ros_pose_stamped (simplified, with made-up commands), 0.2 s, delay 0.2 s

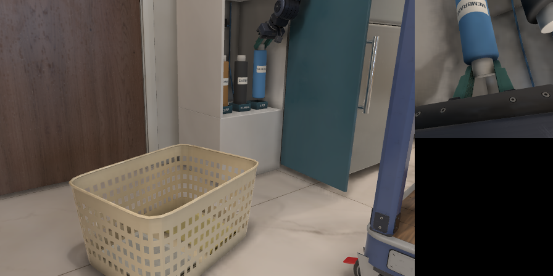R 1023 -224 589, 72 -22 -65, 29 96 0, 35. Camera 60 1016 567, 70 -66 -26, -68 -73 1
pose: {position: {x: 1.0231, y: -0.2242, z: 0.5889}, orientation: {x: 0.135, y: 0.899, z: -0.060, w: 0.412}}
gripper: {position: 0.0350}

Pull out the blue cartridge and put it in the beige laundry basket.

pose: {position: {x: 0.9572, y: -0.1561, z: 0.5959}, orientation: {x: 0.131, y: 0.899, z: -0.058, w: 0.413}}
gripper: {position: 0.0204}
